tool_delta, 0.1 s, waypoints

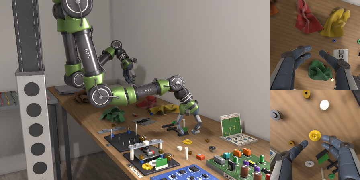R 242 471 1185, -1 100 1, -98 -1 19, 37, tips 0 -27 145, 12 27 147, -12 26 146. L -28 325 1700, 24 96 14, 58 -3 -81, 20, tips 0 20 146, 12 -18 147, -12 -18 147. Base. Camera 1330, 0 22 98, 100 2 0

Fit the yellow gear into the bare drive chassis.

R500500522500500500499t500500500i500500499m500501500 L500499500500500500499t500500500i500500500m500500500
